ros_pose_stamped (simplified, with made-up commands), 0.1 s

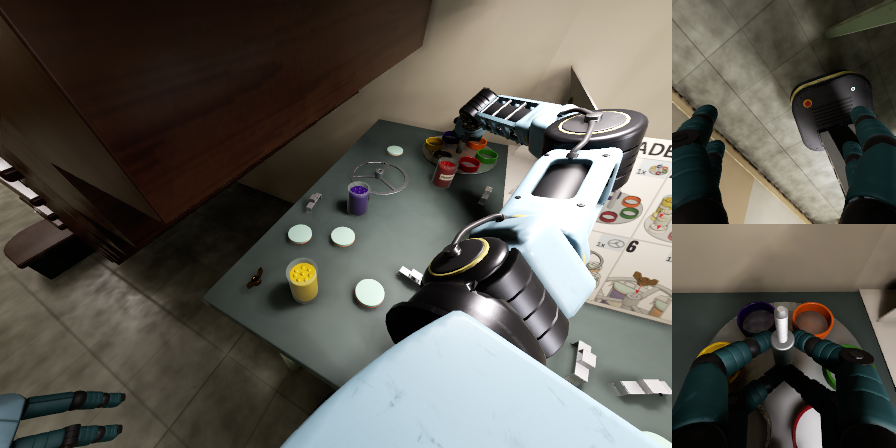R 301 -909 93, 20 -78 -59, -97 -25 0, 11, tips 18 -15 130, 19 12 131, -19 4 130, -19 -5 130. L 364 176 50, 0 0 -100, -34 -94 0, 112, tips 19 66 131, 19 -66 131, -19 -66 131, -19 66 131. Base. Head -47 46. Camera 109 -67 439, 47 -50 -72, -73 -68 0
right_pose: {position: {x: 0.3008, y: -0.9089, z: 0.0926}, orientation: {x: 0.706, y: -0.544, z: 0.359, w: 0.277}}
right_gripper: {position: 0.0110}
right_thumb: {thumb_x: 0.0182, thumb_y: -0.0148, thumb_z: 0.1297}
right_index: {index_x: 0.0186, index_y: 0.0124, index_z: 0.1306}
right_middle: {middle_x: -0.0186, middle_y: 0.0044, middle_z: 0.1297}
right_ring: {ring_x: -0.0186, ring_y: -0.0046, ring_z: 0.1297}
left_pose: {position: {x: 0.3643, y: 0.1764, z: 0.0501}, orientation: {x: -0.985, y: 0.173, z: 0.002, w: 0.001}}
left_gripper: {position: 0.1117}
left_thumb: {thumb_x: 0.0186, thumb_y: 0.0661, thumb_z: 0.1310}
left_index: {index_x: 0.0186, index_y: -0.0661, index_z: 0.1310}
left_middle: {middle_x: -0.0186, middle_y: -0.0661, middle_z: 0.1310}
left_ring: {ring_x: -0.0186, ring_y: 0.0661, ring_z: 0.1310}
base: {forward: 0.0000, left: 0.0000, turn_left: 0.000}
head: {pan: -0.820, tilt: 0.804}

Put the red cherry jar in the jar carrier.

right_pose: {position: {x: 0.3002, y: -0.9062, z: 0.1010}, orientation: {x: 0.702, y: -0.542, z: 0.366, w: 0.282}}
right_gripper: {position: 0.0000}
right_thumb: {thumb_x: 0.0186, thumb_y: 0.0134, thumb_z: 0.1129}
right_index: {index_x: 0.0186, index_y: -0.0292, index_z: 0.0970}
right_middle: {middle_x: -0.0186, middle_y: -0.0331, middle_z: 0.0950}
right_ring: {ring_x: -0.0186, ring_y: 0.0329, ring_z: 0.0951}
left_pose: {position: {x: 0.3637, y: 0.1782, z: 0.0497}, orientation: {x: -0.985, y: 0.173, z: 0.002, w: 0.000}}
base: {forward: -0.0001, left: 0.0000, turn_left: 0.000}
head: {pan: -0.818, tilt: 0.803}
